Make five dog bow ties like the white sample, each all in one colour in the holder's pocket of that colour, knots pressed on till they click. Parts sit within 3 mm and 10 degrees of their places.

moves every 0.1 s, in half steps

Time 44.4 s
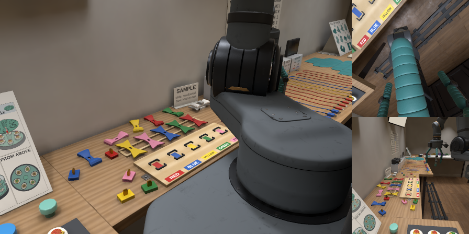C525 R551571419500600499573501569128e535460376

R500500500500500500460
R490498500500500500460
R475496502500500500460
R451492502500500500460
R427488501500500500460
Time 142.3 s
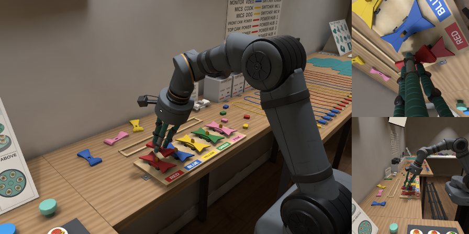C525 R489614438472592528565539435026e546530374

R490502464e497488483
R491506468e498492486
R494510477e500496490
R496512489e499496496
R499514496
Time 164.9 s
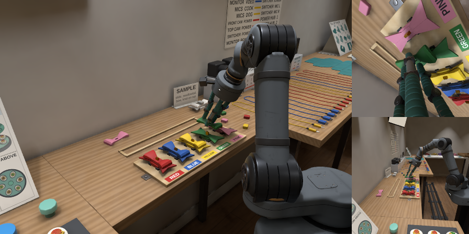C525 R534613484469590531564544436026e555529405

R495502483
R493502472
R492502466
R491506468
R494510477498500502500
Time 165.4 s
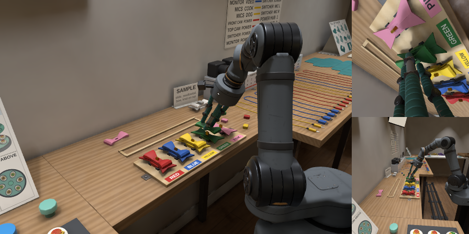C525 R531614476469590531563544436026e554527398

R496514487
R498514498
R500516500
R500516500
R500514500
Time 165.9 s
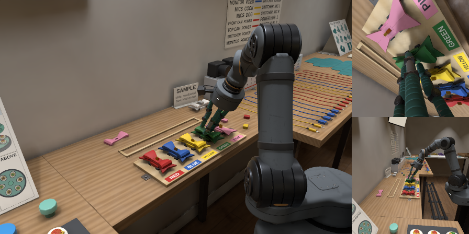C525 R531618475468590530563544436026e555528399

R500510500
hold
hold
hold
R500500500500500500510
hold
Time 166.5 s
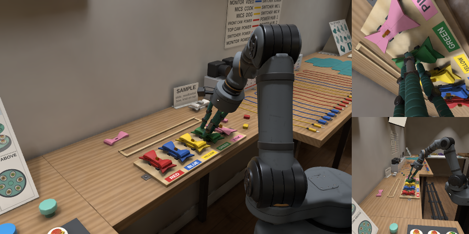C525 R531619475468590530563544436028e555528399

hold
hold
hold
hold
R500492500
R500476500
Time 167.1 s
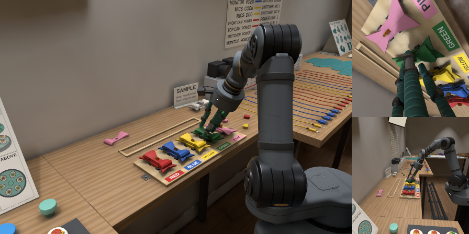C525 R531618475468590530563544436036e555528399

R484466501
R455464502500498500500
R426476503500496498473
R406492506500496498500
R393506506500494500500
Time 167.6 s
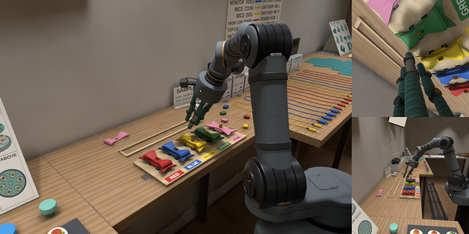C525 R514612476469590529565543438025e549527399

R391510506500494502500e460522517
R393508506500494502500e458526521
R393506506502494500500e454524520
R393508506502494500500e449526526
R391510506500494502500
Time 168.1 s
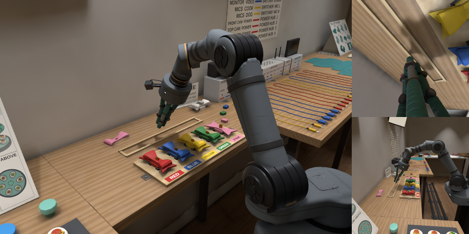C525 R486614478468591527569542441009e537534405

R391508506500494502500
R393510508502494502500
R393510508502494502500
R393510506502494502500
R399512507502494502500
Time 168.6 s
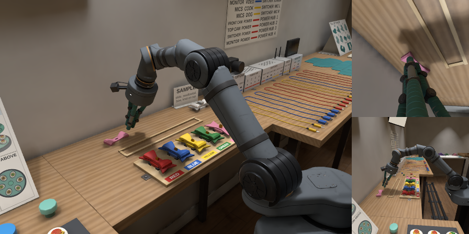C525 R457617479467591525572542445009e521544415

R406516506500494502500
R422514507
R446512507
R471506503502498502500
hold
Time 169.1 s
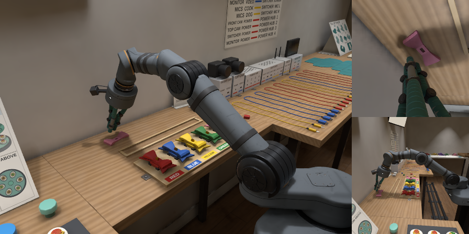C525 R442620480466591525574542447009e510554422

R498498502
hold
hold
R502502502500494500500
R503502507500488500500
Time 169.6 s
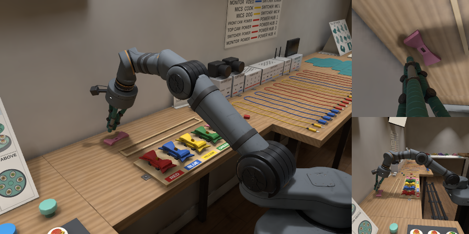C525 R442620481465591524575542449009e510554422

R506504513500480500500
R507504517500472500500
R507506517500466500500
R509508518500466500500
R508520514500474500500
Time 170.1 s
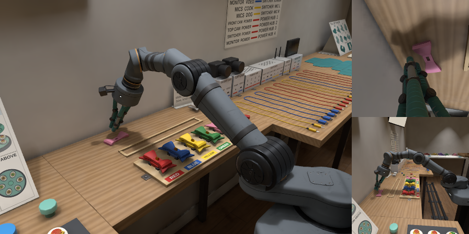C525 R444622485461591514586542471009e513555431

R504528511500484502500
R499530504
R502522502
R502512498500500500500
R507504497
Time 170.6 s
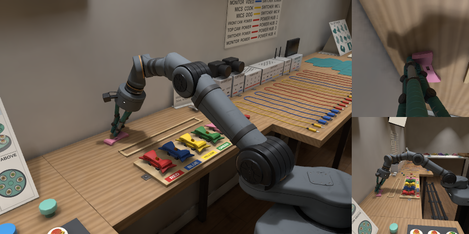C525 R444628486459591512587542475009e513557433

R511500498500510500500
R514500498500522500500
R514500498500526500500
R513500498500526498500
R513500498500524498500e499498471
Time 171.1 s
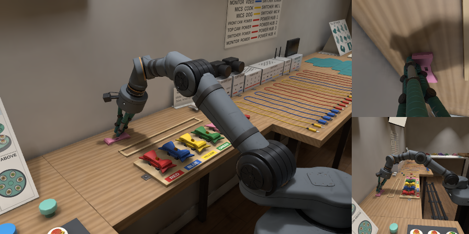C525 R448628486462591519580542458009e514554427

R513500498500524500500
R515500496500526500500
R515500495500526498500
R513500494500526498500
R511500494500526500500
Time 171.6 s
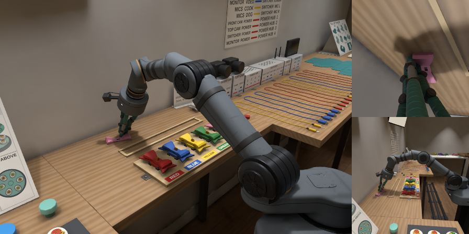C525 R451627484468591528568542441009e514553421

R511502494500524500500
R512500492500524500500
R512500492500526500500
R512500492500524498500
R507500495500514498500
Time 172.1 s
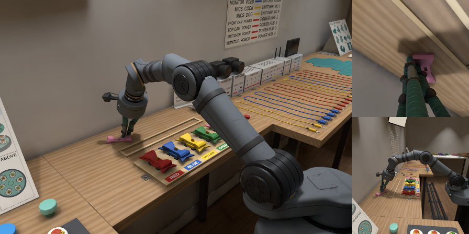C525 R454627482475590534554543427009e513552415

hold
hold
hold
R498498502
R495494503
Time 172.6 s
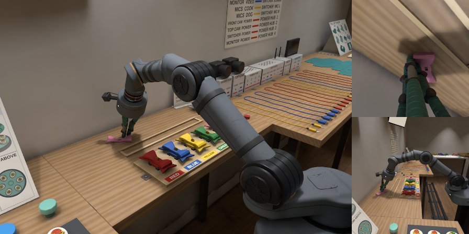C525 R454627483475590535553543427009e513552415

R497484504
R498470500498498500529
R498462498500486500500
R497468493500472500500
R496480489498458500500
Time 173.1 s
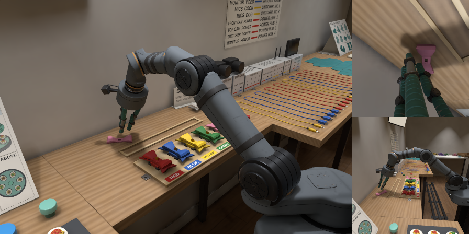C525 R454620482471591530563542435028e515549416

R492492488498448498500
R492498488500444498500
R493502484500444498500
R493500484500442500500
R492500486498442500500
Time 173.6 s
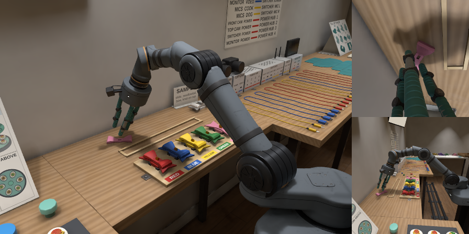C525 R451619478461591512588541475038e518547423

R494500489498442498500
R494502487498444498500
R495502485498446498500
R496502487500452500500
R497502491500464500500
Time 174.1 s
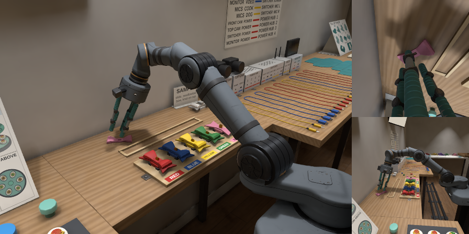C525 R450619475462592493590539519038e517551435

R497500493498478500500
R498500498498490500500
R500502500500496500500
hold
hold
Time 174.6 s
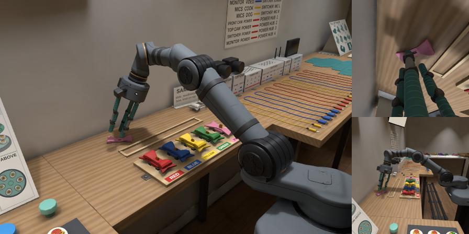C525 R450619474463592489589539526038e517553438

R500502502500506502500
R497504504500512500500
R496508501500518500500
R495512503500520500500
R497522504500516500500e493506483
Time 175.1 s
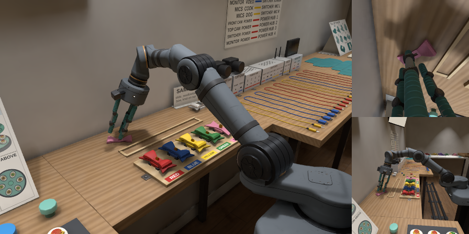C525 R449622475461592494591539514038e517552435

R497528504500510500500
R498526502500506500500
R500518500500502500483
R500510500
R498504500
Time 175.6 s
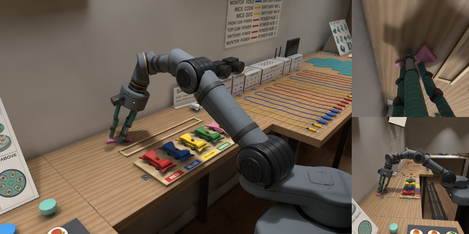C525 R449627475461592495591539510030e515554434

hold
hold
hold
hold
R498500502500500500505
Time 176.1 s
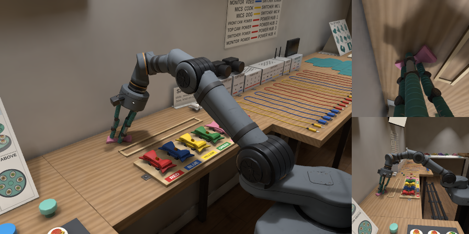C525 R449627475461592495591539510026e515554434

hold
R500500500
hold
hold
hold
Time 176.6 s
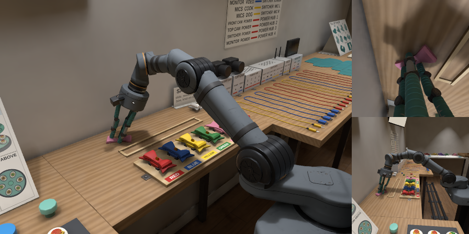C525 R448627475461592495591539510026e515554434

R500486500
R502468500
R516446503
R532438504500504500500
R559454508500514500500
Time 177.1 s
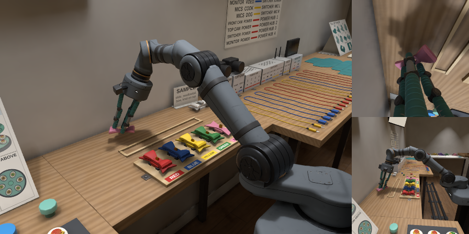C525 R453615476461592497592539508026e518549433

R581476510500524500500
R595490512498528498500
R601494514498526498500
R605496516498526498500
R605496516500526498500
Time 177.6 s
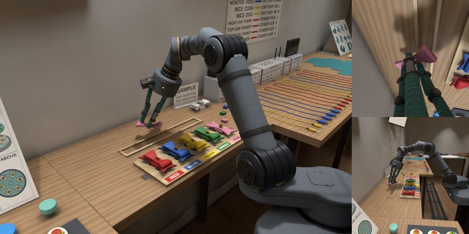C525 R480613480460592506590540485026e533537423

R603496516500524498500
R603496514498524498500
R605496516498526498500
R605496516498526498500
R603496516500526498500
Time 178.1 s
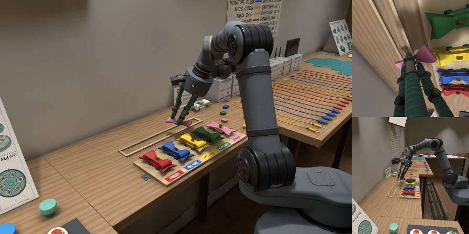C525 R507611483463592515584540464026e546530416

R603496516500526498500
R605496516498526498500
R605496516498526498500
R601500515498526498500
R597502513498526498500
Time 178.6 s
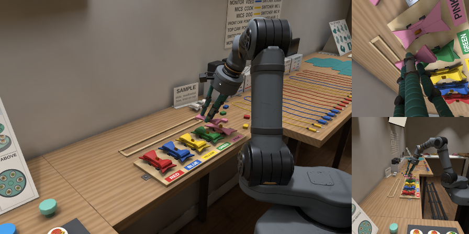C525 R535611487468592524573539445026e555527413

R593508512500524498500e524504500
R585512513500518500500
R561510509500514500500
R539508507500510498500
R518506503
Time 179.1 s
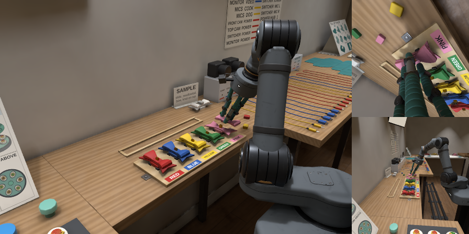C525 R552613490472592528565539435026e561527414

hold
R500500500
hold
R498500500
R486500500
R474502499500500502500
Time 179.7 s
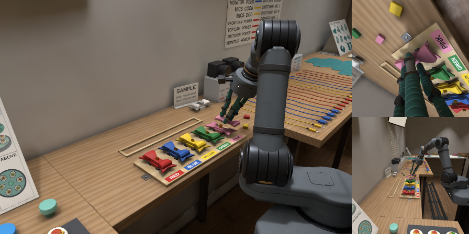C525 R550613490472592528565539435026e560527414

R467506500
R471512501
R482514501
R494514501
R500514500
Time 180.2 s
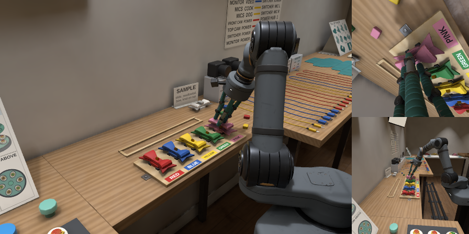C525 R545617490472592528565540435026e558528414

R500514500
R500514500498502500500
R500512500
R502506500500500500500
hold
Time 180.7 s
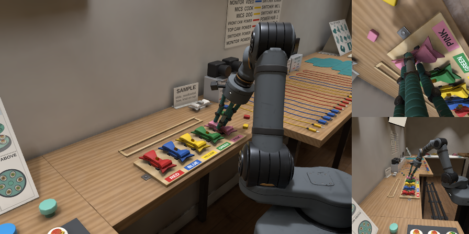C525 R546619490472592527565539434026e559529416

hold
hold
R500500500500500500510
hold
hold
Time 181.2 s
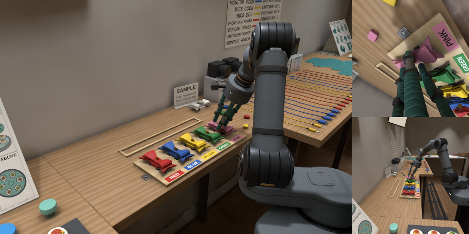C525 R546619490472592527565539435037e559529415

hold
R500492500
R500480500
R506466503500498500506
R515456507498494498500
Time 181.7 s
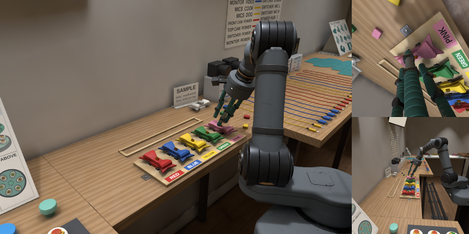C525 R546614490472592527565539435040e559528415

R534468516497486493500
R556494528495476491500
R569516534492470488500
R575524535492468488500
R569526532494470489500
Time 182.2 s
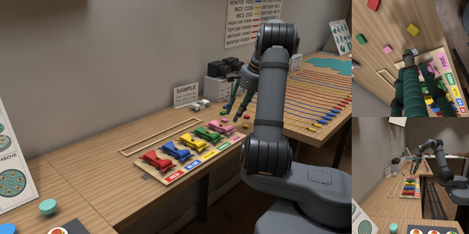C525 R563614498476596515582529451042e565531428

R564528529496474489500
R550524525495480491500
R534518516497486493500
R519510509499492496500
R508502503
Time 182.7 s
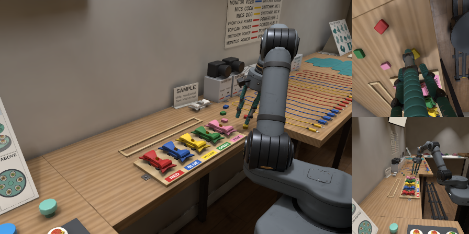C525 R573619503480597509590522463042e572535440

R502500500
hold
hold
R498508502
R498518502
R497526504
